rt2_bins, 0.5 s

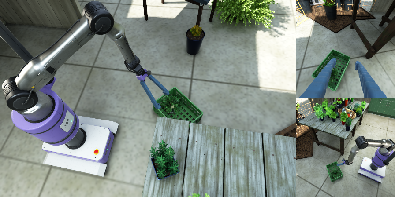R 716 371 499, 52 -17 -84, -33 -94 -1, 112. Camera 861 -365 1888, -16 46 -87, 98 20 -8

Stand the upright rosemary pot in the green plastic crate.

0 128 75 210 128 127 101 99
